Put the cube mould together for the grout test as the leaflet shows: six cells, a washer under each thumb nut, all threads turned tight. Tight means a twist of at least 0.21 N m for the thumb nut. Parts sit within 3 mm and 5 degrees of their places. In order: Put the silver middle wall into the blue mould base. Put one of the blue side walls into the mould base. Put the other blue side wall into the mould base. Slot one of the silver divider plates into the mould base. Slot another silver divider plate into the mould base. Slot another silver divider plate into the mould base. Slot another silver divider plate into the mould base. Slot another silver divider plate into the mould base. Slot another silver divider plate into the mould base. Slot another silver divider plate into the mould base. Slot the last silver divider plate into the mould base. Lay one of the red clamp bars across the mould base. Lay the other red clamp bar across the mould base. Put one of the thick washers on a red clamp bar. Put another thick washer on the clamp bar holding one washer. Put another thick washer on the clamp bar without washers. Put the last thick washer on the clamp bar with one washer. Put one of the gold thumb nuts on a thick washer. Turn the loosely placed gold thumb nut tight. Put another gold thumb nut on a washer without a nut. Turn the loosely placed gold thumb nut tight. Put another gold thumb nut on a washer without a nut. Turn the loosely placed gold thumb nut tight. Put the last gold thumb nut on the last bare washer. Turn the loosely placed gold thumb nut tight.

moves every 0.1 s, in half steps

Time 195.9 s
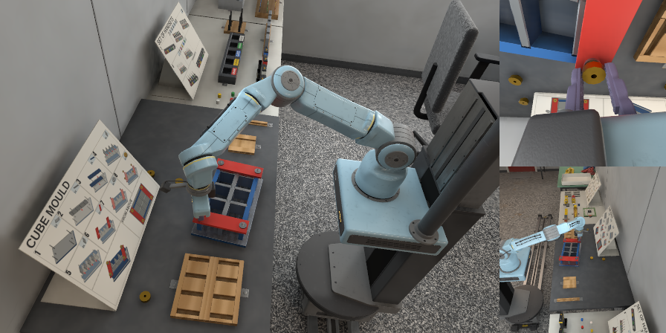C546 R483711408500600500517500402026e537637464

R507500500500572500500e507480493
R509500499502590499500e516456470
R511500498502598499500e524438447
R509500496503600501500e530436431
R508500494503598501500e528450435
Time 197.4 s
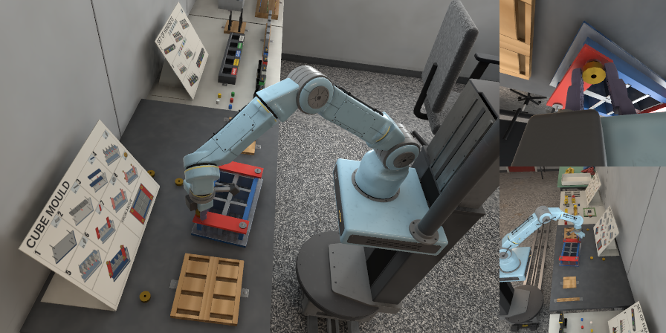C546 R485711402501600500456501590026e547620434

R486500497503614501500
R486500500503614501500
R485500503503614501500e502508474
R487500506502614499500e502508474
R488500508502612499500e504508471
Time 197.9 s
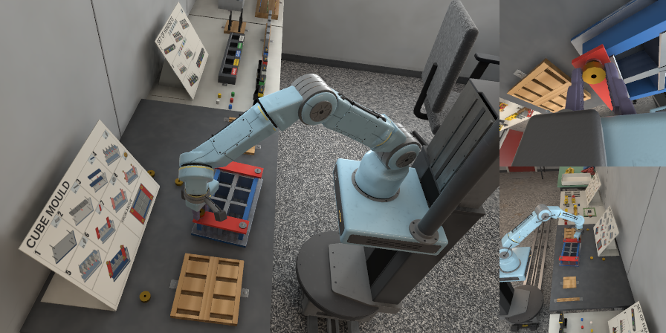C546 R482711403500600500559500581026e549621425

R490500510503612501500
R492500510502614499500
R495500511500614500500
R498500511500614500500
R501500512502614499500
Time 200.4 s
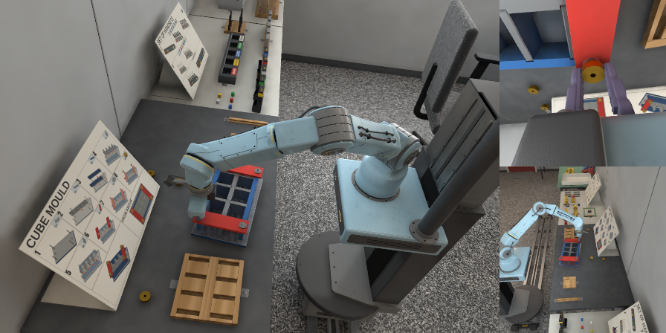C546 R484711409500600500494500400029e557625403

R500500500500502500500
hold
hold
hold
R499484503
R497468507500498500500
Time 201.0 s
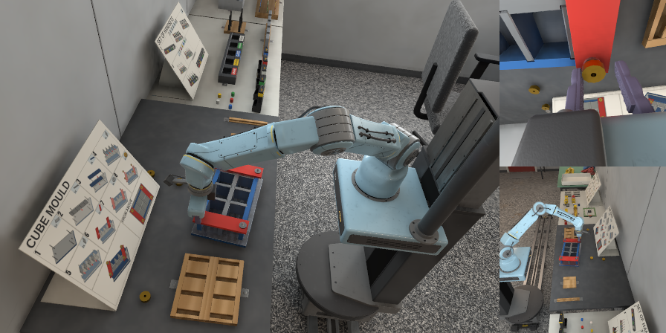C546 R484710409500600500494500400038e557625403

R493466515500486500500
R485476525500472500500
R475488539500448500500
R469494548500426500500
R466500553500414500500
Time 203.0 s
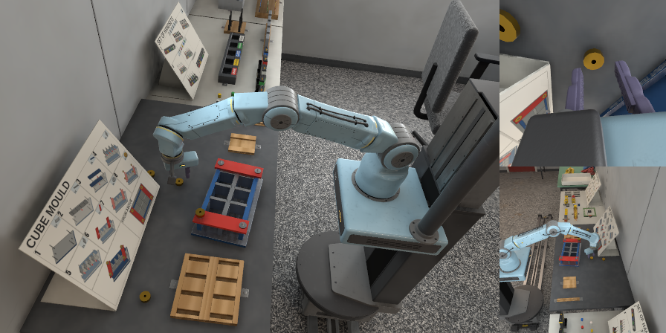C546 R458724449500600500594500533038e534643445

R498512501
R498524501
R498532501
R500528500501500502491
R501518502
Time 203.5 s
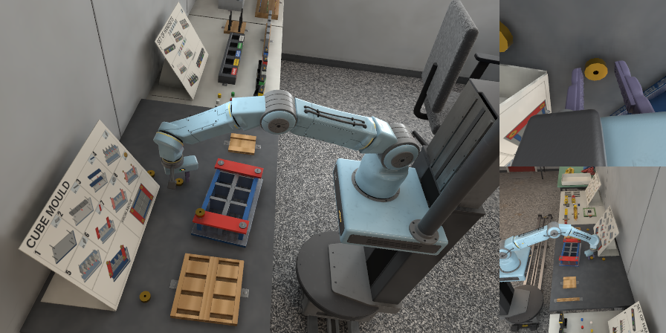C546 R458730449499600500594501533035e533647445

R504504502
hold
hold
hold
R500500500500500500471
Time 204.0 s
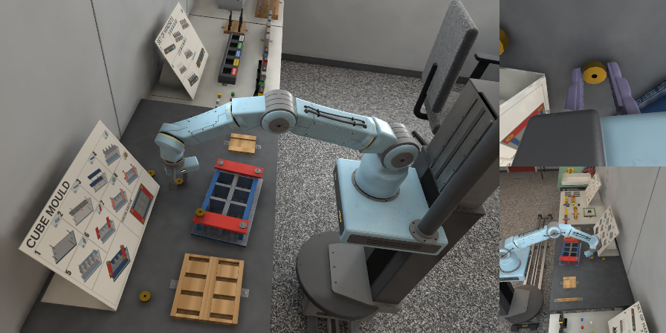C546 R459730449499600500594501533029e533646445

hold
hold
hold
hold
hold
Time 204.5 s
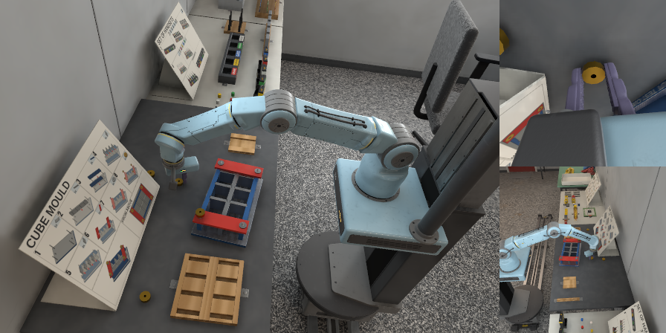C546 R459730449499600500594501533025e533646445

hold
hold
R504482502
R509464503500494500500
R516458506502470499500
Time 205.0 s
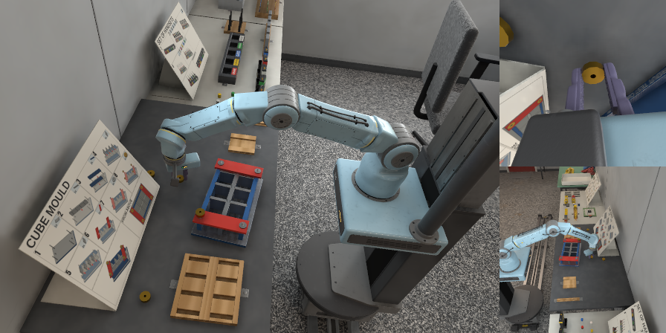C546 R460725450499600500593501538025e534642446

R521464510501444497500
R525468512499424498500e518454534
R529472514500410500500
R530476511500406500500
R528478510500404500500
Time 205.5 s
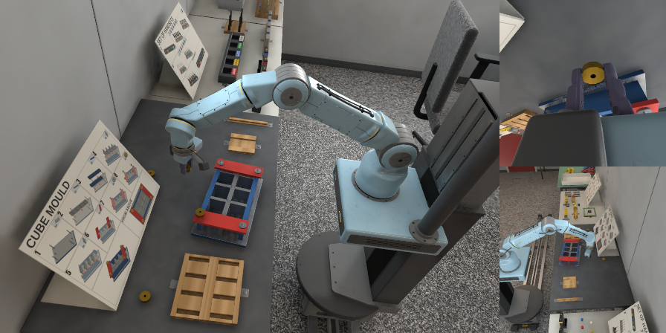C546 R467717453499600500539500592025e539630453

R528478512502404499500
R528480512501404497500
R527484511499404498500
R527484511500404500500
R527484511500404500500
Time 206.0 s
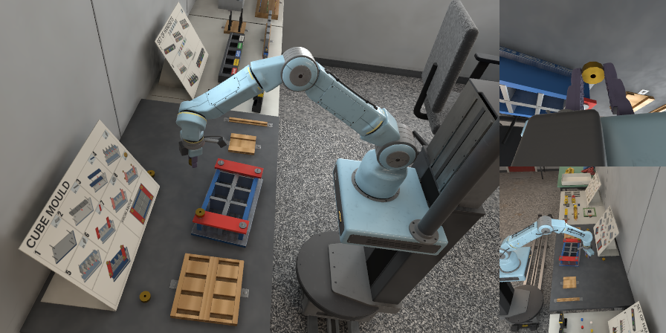C546 R475712456500600501450499587025e544622463

R526484509500404500500
R527484511499404498500
R527482511499404498500
R527484511499402498500
R527484511498402501500
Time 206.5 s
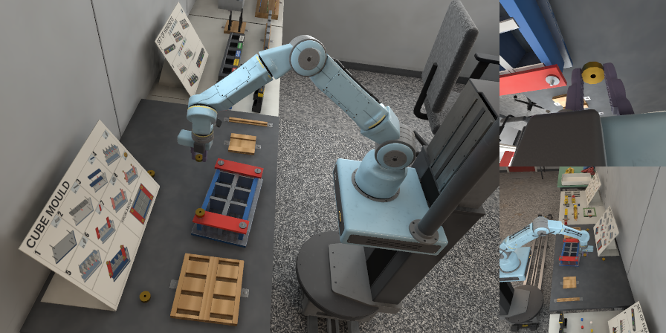C546 R482708458500600501401500513025e549617472

R525484512498404501500
R525486512500404500500
R527486511499404498500
R528486510499404498500e521492541
R528488512500404500500
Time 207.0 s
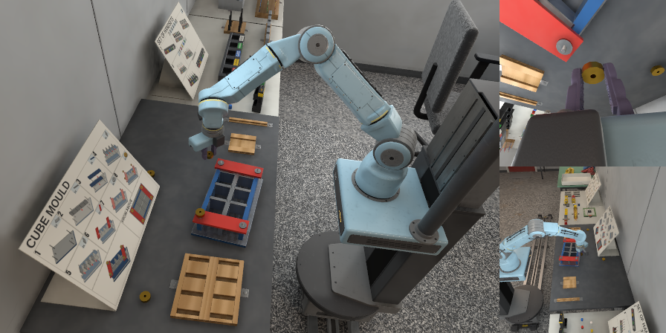C546 R489704461500600501429500429025e555613482

R527490511498404501500
R526492509497410499500
R524496510499420498500
R519508506500448500500
R514518503500472500500
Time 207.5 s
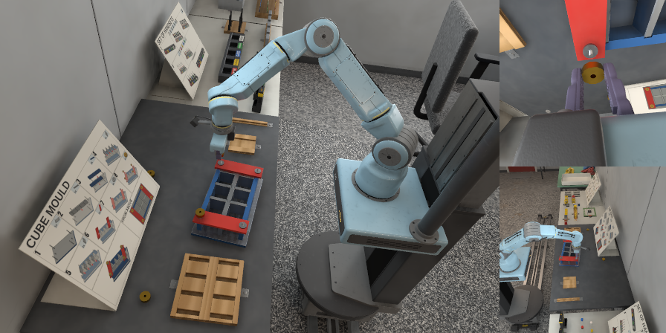C546 R496704464499600500490500401025e560612490

R507520500500488500500
R502516499
R500508500
R498504501
R500502500
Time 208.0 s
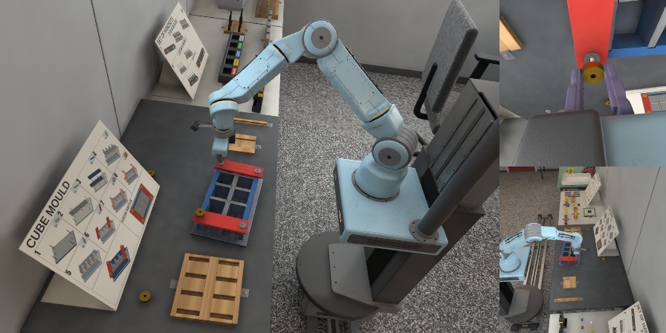C546 R496707464500600500493500400025e559614491

hold
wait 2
R500502500501500502500
R502504499
R502502499501502502500
R502502499
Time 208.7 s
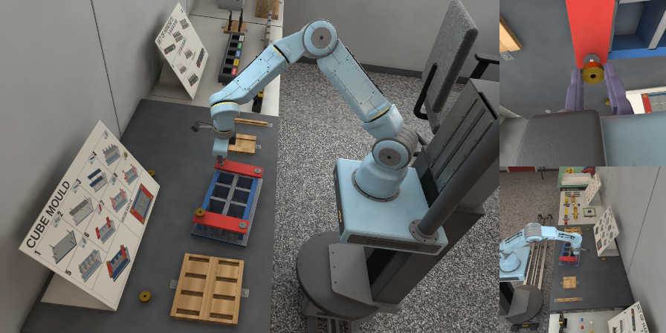C546 R496708463499600501492501400025e559613490

R500506500
R500508500
R500508500
R500508500
hold
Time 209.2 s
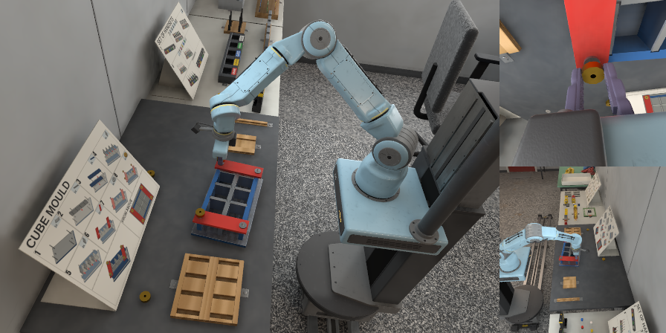C546 R496710463498600501492501400025e558614490

R500502500
hold
hold
R504500499499530498500
R507502500498564497500
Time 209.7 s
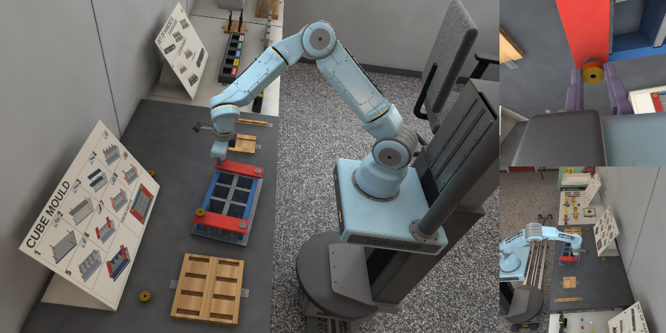C546 R497710463499600501476501403025e558614490

R508502497498584497500
R509502496499596498500
R508502494500604500500
R507502493502604499500e501486473
R504502492502604499500e499488470
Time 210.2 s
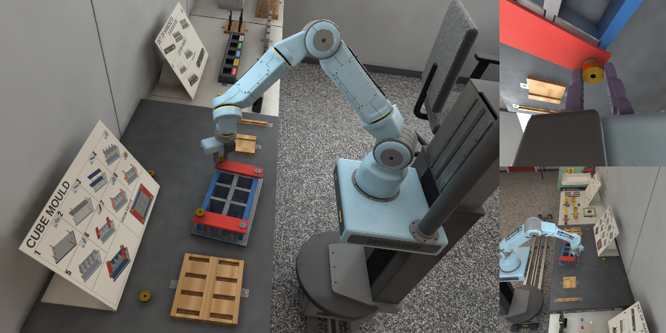C546 R499710461500600500408500461025e559610483

R503502491502606499500
R500502490502610499500
R498502489502612499500
R496502491502612499500
R494502492501614497500
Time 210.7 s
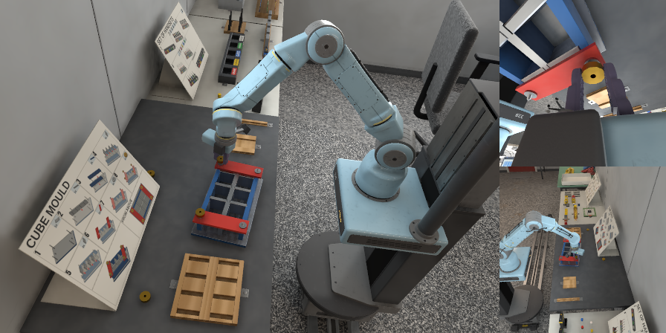C546 R499710458499600500420499560025e558606471

R491502494501614497500
R489502495501614497500
R489502498501616497500
R488502501501614497500
R488502503502612499500
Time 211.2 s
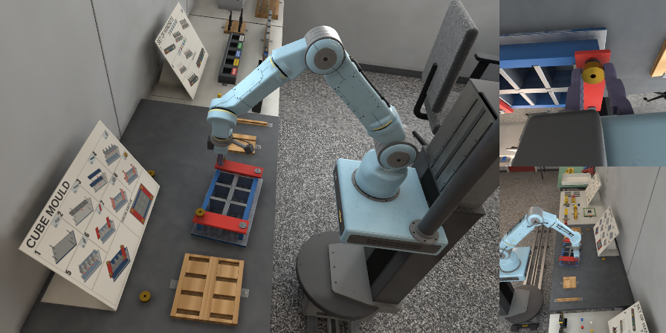C546 R496710457499600500515500599025e556606459

R489502505502612499500
R490502507500614500500
R492504510500612500500
R493504512501612497500
R495504513501614497500
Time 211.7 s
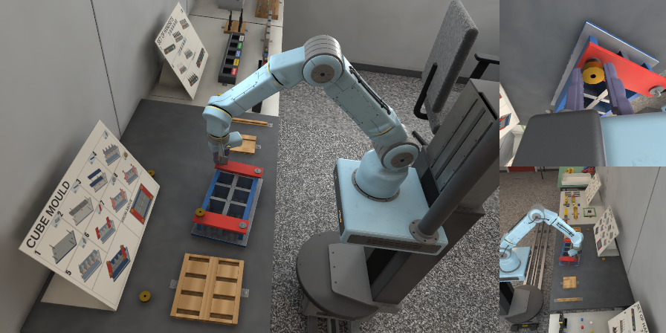C546 R493710459500600500594500533025e555608449

R497502514500614500500
R500502514500614500500
R503502512502614499500e496510466
R505502511502614499500
R507502510500612500500
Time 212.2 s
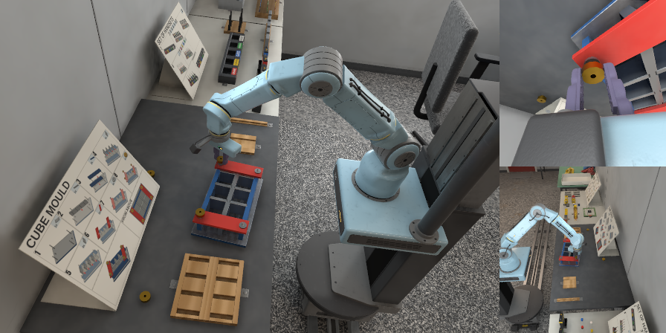C546 R494711462500600500573500432025e554610439

R508502509500612500500
R509502506500612500500
R509502503500612500500
R508502502500604500500
R507502500500588500500
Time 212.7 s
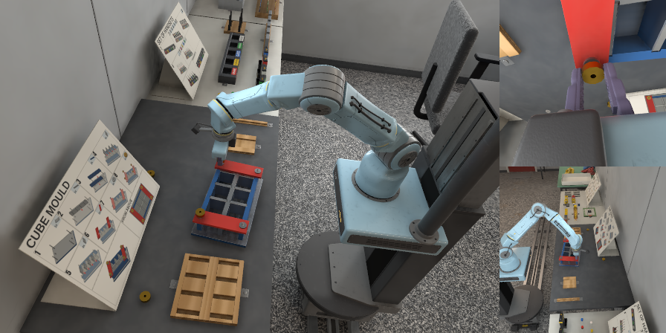C546 R497711463500600500480500402025e553614427

R504502499500560500500
R500502500500528500500
hold
R498502501
hold
R498502501502498499513
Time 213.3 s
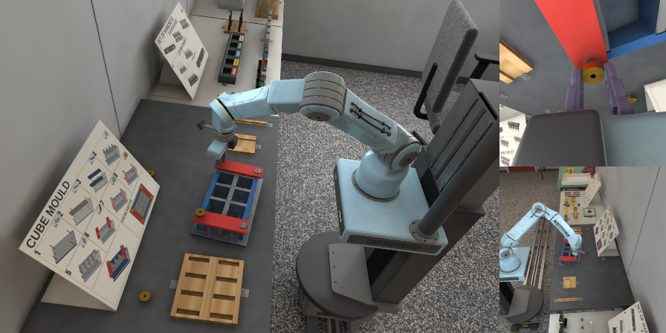C546 R498711463500600500461500408025e553616423

hold
hold
hold
hold
hold
R499500503500484500500
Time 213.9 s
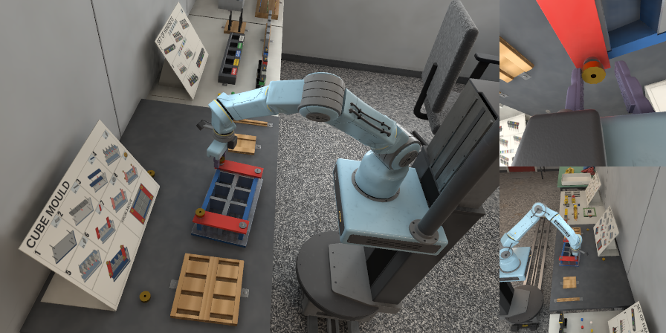C546 R498711463500600500462500408038e553617423

R497500509500454500500
R492500510500424500500
R486500505500402500500
R483500497499390498500
R484500494499388498500
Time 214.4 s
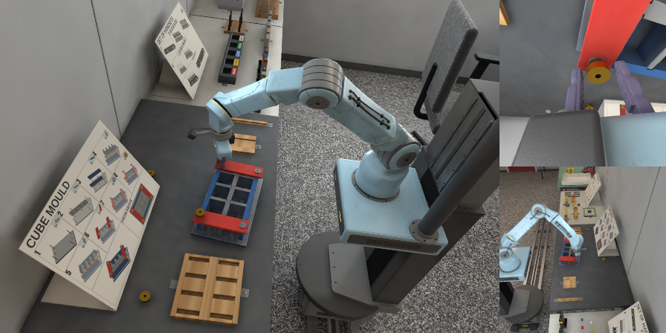C546 R495711465500600500534500406038e553613433

R486500490500386500500
R488500486498386501500
R493500486499386498500
R495500486499388498500
R498500482500388500500
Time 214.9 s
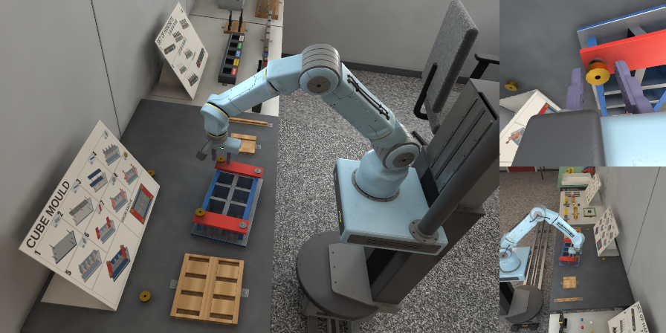C546 R492711461500600500599500487038e553610444

R502500482500388500500
R505500482500386500500
R510500486500386500500
R514500488500388500500
R515500490499388498500
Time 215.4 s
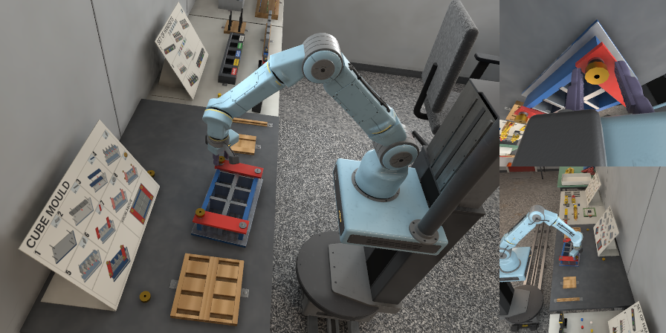C546 R494711457500600500559500581038e555607453

R515500494499386498500
R518500498500386500500
R517500500498388501500
R518500505498388501500
R514500510500386500500
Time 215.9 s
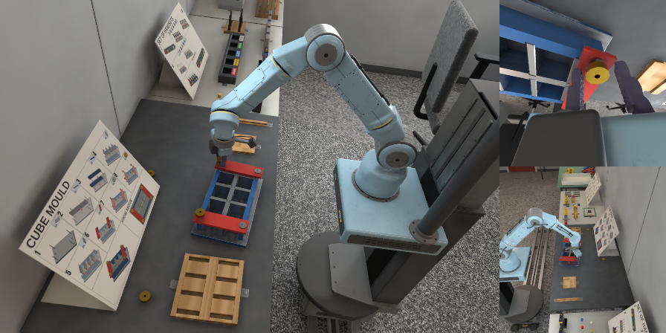C546 R498711456500600500456500590038e557605464

R512498511500386500500
R511500512500388500500
R509500516500392500500e507508553
R504500517497392499500e506512554
R500500517497392499500e504514548
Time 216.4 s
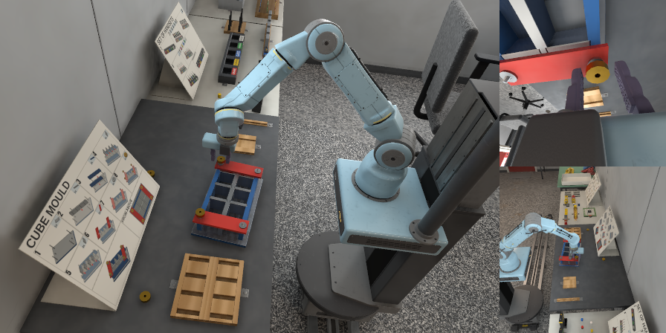C546 R501711460500600500400500505038e559607477

R499500516500394500500e502516542
R496500515500396500500
R490500514498396501500
R488500511497396499500e496526544
R488502508499396498500e494544562
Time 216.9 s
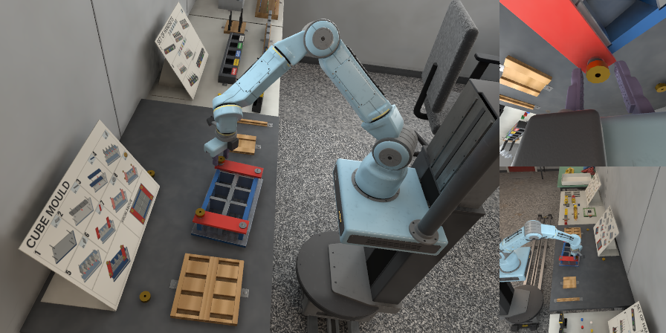C546 R499710464500600500441500419038e559612488

R488502503500408500500e494542555
R487500499498424501492
R493498493498454501500
R497502495500484500500
hold
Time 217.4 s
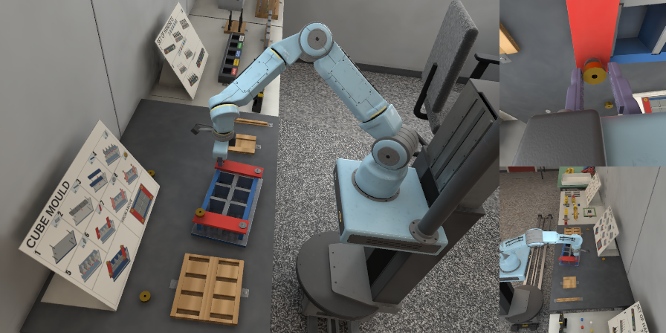C546 R496711464500600500494500400030e558619496

R499500498500500500470
hold
hold
hold
R500500500500504500500
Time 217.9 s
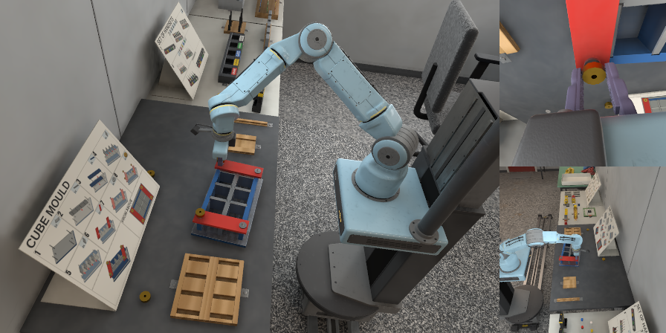C546 R496711463500600500494500400027e558619496

R503500498500528500500
R506500498500558500500
R509500496500582500500e504468456
R508500494500596500500e503460440
R507500493502602499500
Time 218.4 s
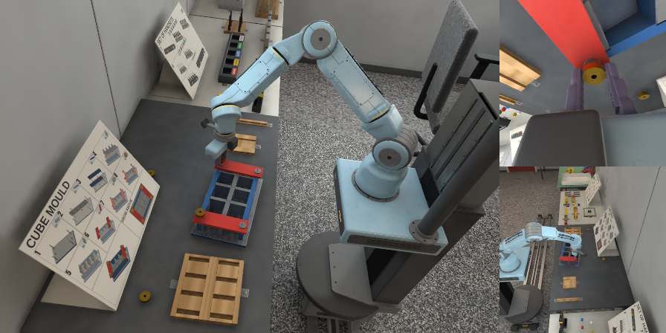C546 R498711463500600500440500420027e559613488

R506500491502604499500
R503500491502604499500
R500500490502606499500
R500500490502610499500
R496500491502612499500
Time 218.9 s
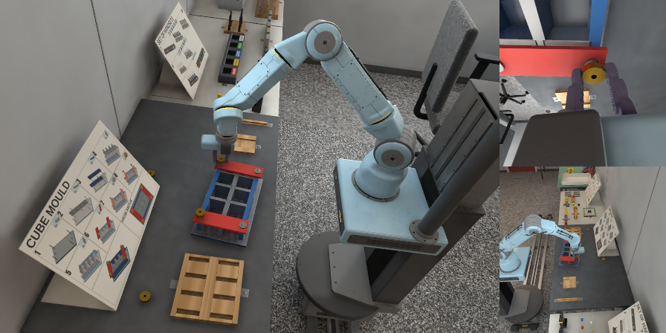C546 R499711460500600499400500507027e559608477

R494500492502614499500
R493500493502612499500
R491500494502612499500
R489502495501614497500
R487502499501616497500
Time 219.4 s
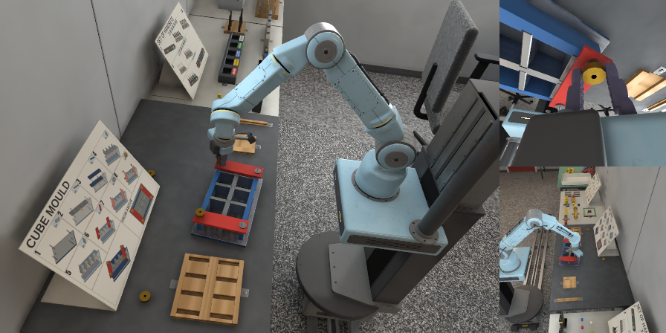C546 R497711457499600500459500591027e557606465

R488502501502614499500
R489502505502614499500
R490502507501614497500
R491502508502614499500
R492502510502614499500
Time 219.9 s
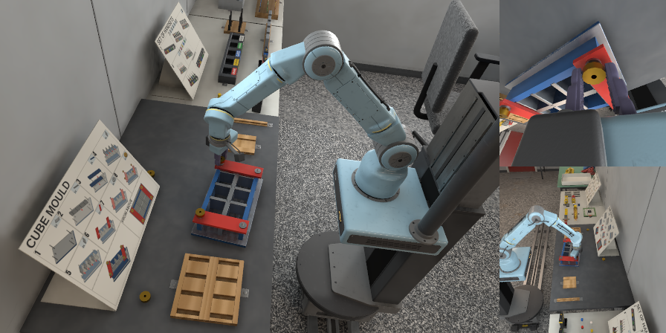C546 R494711458500600500562500579027e555607453

R495502513502614499500
R497502514502614499500
R500502514502614499500
R502502513500614500500e496508469
R505502514500614500500
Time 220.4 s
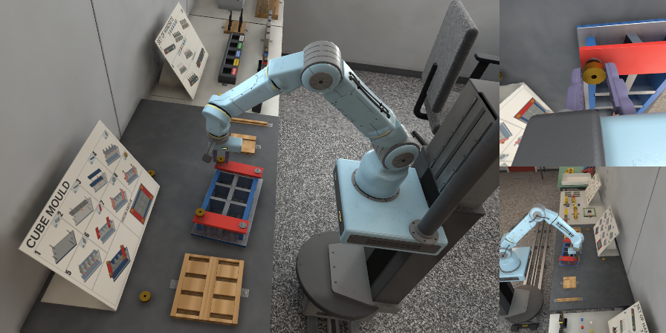C546 R493711461500600500598500482027e554609444

R508502512500614500500
R508502509500614500500
R510500508500612500500
R511500505500614500500
R511500502500612500500
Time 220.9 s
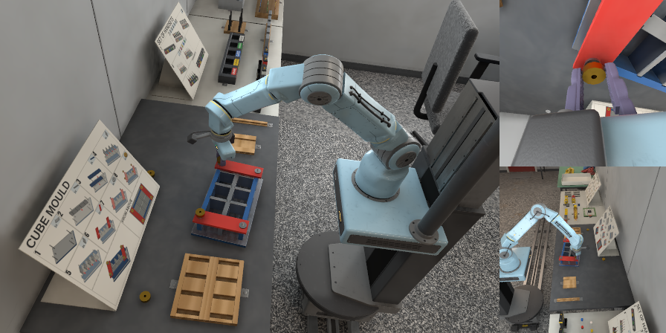C546 R496711464500600500530500405027e553612432

R510500500500604500500
R509500499500590500500
R505500497500566500500
R502500499500530500500
hold
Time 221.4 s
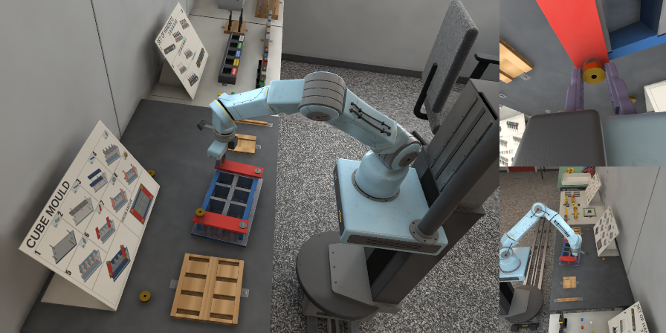C546 R498711463500600500462500408026e553616423

R497500499
hold
R497500499500500500511
hold
R497500499500498500500
hold
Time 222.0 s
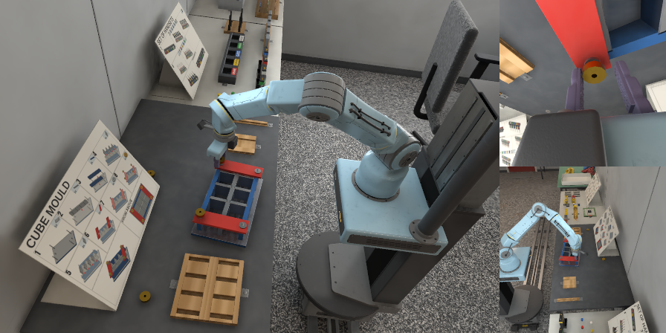C546 R498711464500600500461500408038e553616423

R498500501500484500500
R496502508500456500500
R492502510500426500500
R487500506500402500500
R484500499499390498500
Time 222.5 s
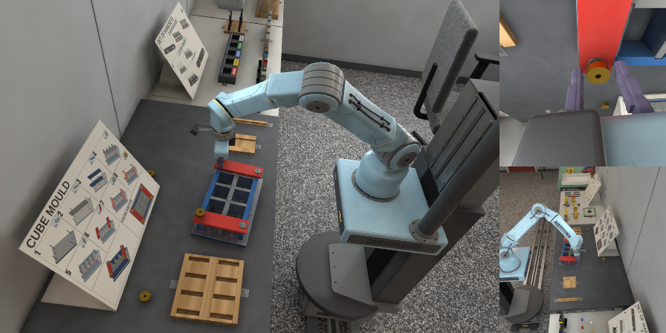C546 R496711465500600500512500401038e553614430

R484500494499388498500
R486500490500388500500
R488500486500386500500
R490500485500386500500
R494500485500386500500
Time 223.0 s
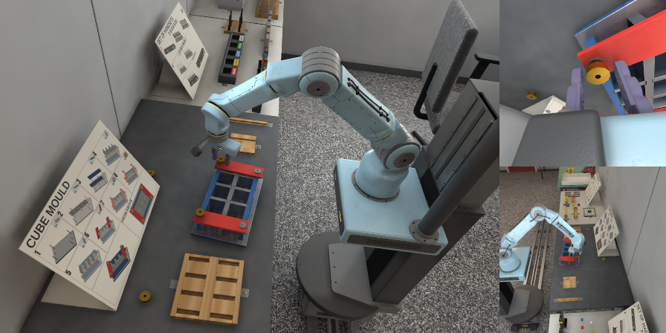C546 R492711462500600500593500463038e553611441

R499500484500386500500
R503500483499386498500e505490543
R506500484499386498500
R509500484500388500500
R511500485500388500500
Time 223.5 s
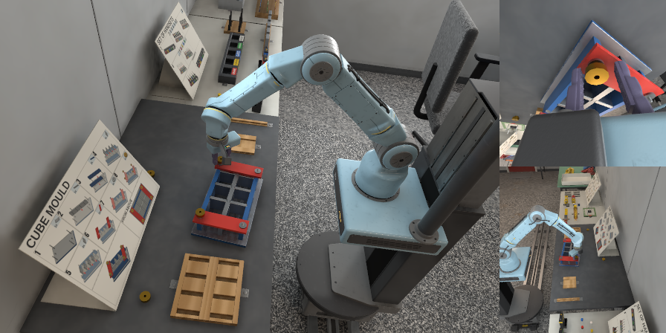C546 R493711458500600500576500565038e554608452

R515500490500388500500
R515500494500388500500
R517500496500388500500
R517500500499386498500
R518498505499388498500
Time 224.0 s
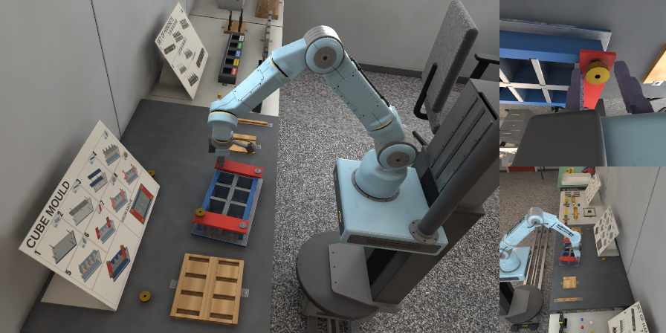C546 R497711456500600500478500598038e557606462

R516498509498388501500
R512500511498386501500
R512500514500388500500
R507500514500388500500
R504500517497392499500
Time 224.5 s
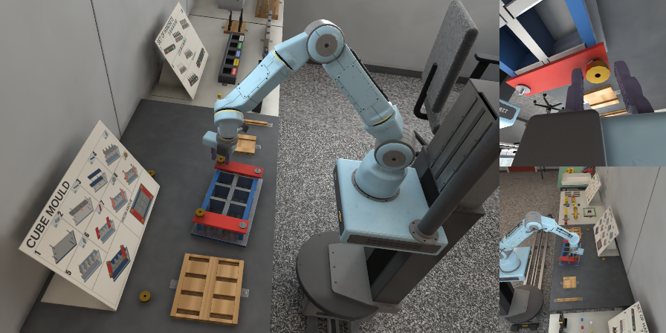C546 R500711459500600501404500528038e559606474

R500502517497392499500
R497500517498394501500
R496500515500394500500
R493500515500396500500
R488500511498396501500e497526546
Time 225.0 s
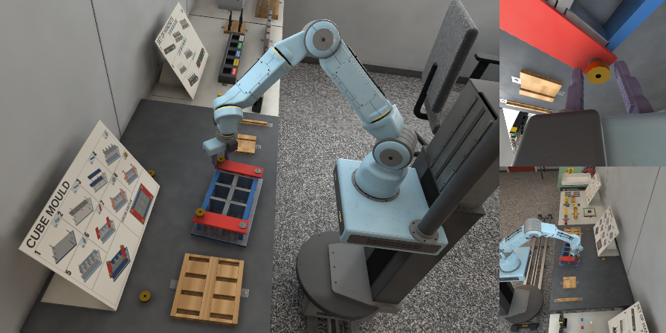C546 R500711463500600501425500433038e559611485

R488500508497398499500e496544566
R488502503499408498500e495546559
R487500499500422500492
R491500494498450501500
R497500495500480500463
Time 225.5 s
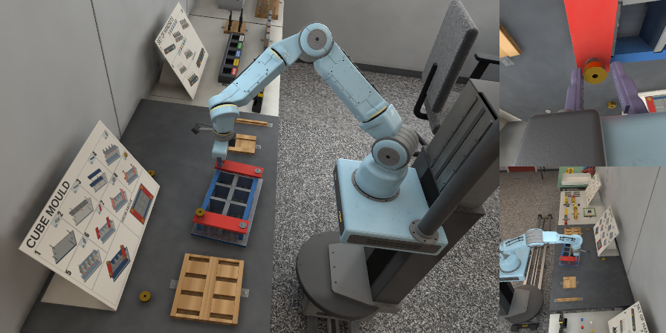C546 R496711464500600500493500400030e558619496

hold
hold
R500500500
R500500500500504500500
R503500501500526500500
